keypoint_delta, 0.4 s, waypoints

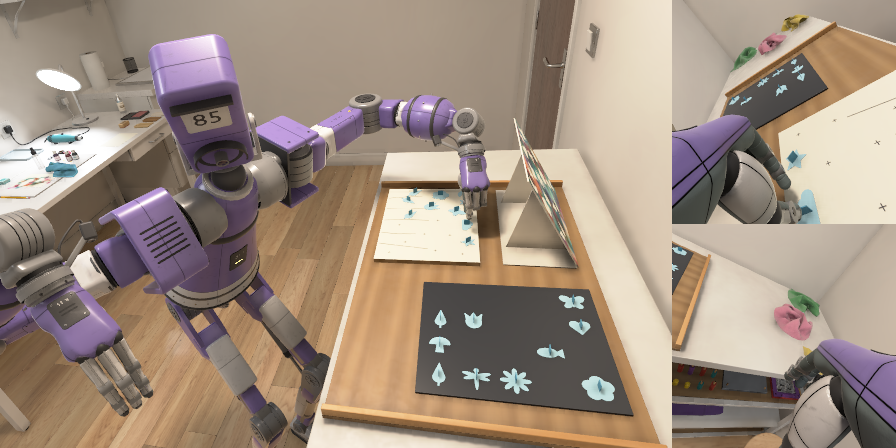R -359 470 399, 0 100 0, 75 0 -67, 96, tips 15 -12 123, 21 106 124, 4 106 125, -13 107 122. L 258 642 960, -2 100 -7, 4 7 100, 7, tips 15 -31 125, 16 -62 126, 7 -44 72, -10 -41 64. Camera 1587, -7 55 83, 99 13 0

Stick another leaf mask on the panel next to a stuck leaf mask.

R500500500 L450485370496499503523499499t500500500i500500500m500500502r500500501
